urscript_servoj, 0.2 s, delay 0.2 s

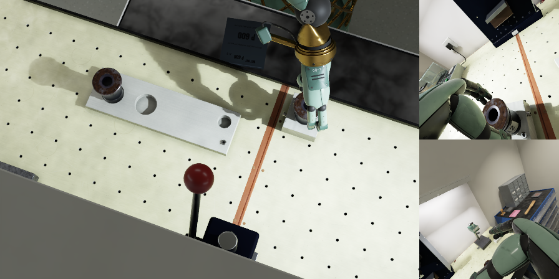R joints 159 18 77 114 83 45 -14, 338 112 440, 23 90 -36, 96 -28 -9, 81, tips 13 -10 103, 18 89 104, 3 90 105. L joints 106 4 -65 111 118 -33 -58, 288 500 84, 0 0 -100, -21 -98 0, 59, tips 13 -4 104, 18 -75 106, 4 -75 105. Torso joints 773. Camera 573 786 1182, -9 -27 -96, -91 42 -3
servoj([2.7716, 0.3098, 1.3492, 1.9907, 1.4416, 0.7806, -0.2400]) # right
rq_move(0) # right
set_thumb([0.013, -0.010, 0.103]) # right
set_index([0.018, 0.089, 0.104]) # right
set_middle([0.003, 0.090, 0.105]) # right
servoj([1.8559, 0.0773, -1.1323, 1.9295, 2.0670, -0.5703, -1.0049]) # left
rq_move(70) # left
set_thumb([0.013, -0.004, 0.104]) # left
set_index([0.018, -0.075, 0.106]) # left
set_middle([0.004, -0.075, 0.105]) # left
set_torso([0.773])

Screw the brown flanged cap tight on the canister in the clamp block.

servoj([1.8553, 0.0779, -1.1329, 1.9298, 2.0702, -0.5708, -1.0067]) # left
rq_move(98) # left
set_thumb([0.013, -0.009, 0.104]) # left
set_index([0.018, -0.071, 0.106]) # left
set_middle([0.004, -0.070, 0.105]) # left
